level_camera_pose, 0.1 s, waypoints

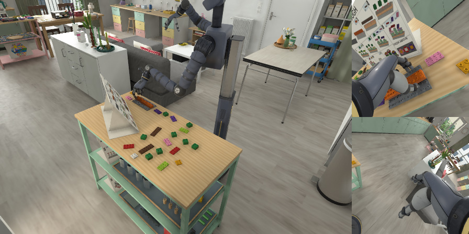R -21 429 1921, 0 100 0, -92 0 38, 96, tips 15 -12 123, 21 106 124, 4 106 125, -13 107 122, -28 104 102. L -274 840 1498, -2 100 -1, 70 2 71, 45, tips 16 -17 125, 24 -77 126, 6 -77 125, -10 -40 62, -22 -39 57. Base. Camera 893, 1 57 82, 100 -3 0
R495607730500600500408500538096t500500500i500500500m500500500r500500500l500500500 L431710625498600499570502571045t500500500i500500500m500500500r500500500l500500500 B500500500

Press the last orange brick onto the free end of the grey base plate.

L432710625498600499570502572024t499487500i500513500m500512500r500500505l501500503
